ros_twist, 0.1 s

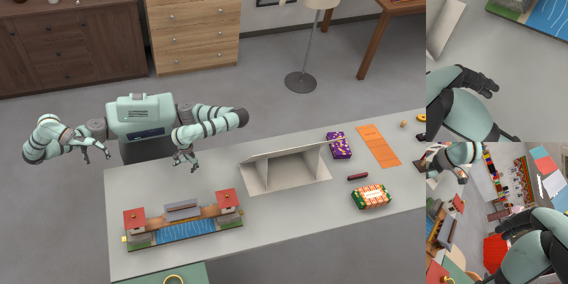R 517 -184 373, 47 25 -85, 20 90 38, 76, tips 12 -5 104, 18 83 105, 4 83 105. L 468 139 134, -12 -49 -86, -22 -83 51, 76, tips 13 5 105, 18 -83 106, 3 -83 105. Base. Camera 1390 35 1445, -61 16 -78, 25 97 0

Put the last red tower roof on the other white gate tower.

finished: true
